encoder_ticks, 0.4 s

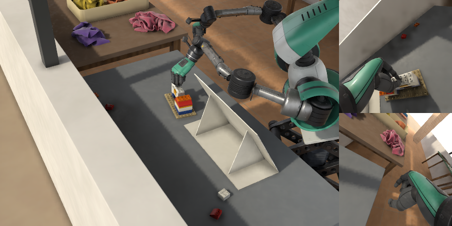R joints 148 75 -121 103 -116 96 -91, 544 -473 136, -1 0 -100, 38 -92 0, 24, tips 15 20 125, 16 74 125, 6 43 74, -10 40 66, -21 39 60. L joints 116 -14 -92 52 61 -98 100, 627 -122 101, 1 -1 -100, -81 -59 -1, 0, tips 15 -37 124, 17 -54 125, 6 -43 74, -10 -40 66, -21 -39 60. Torso joints 110. Base. Camera 568 1438 1189, 5 -78 -63, -100 -7 0
3726,2904,670,3221,725,3141,1016,24,15,20,125,16,74,125,6,43,74,-10,40,66,-21,39,60,3367,1885,999,2641,2747,938,3181,0,15,-37,124,17,-54,125,6,-43,74,-10,-40,66,-21,-39,60,110,0,0,2048

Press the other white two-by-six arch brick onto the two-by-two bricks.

3725,2900,671,3215,727,3139,1014,24,15,20,125,16,73,125,6,43,74,-10,40,65,-21,39,59,3351,1880,991,2632,2743,948,3182,0,15,-39,124,15,-57,125,6,-43,74,-10,-40,66,-21,-39,60,108,0,0,2048
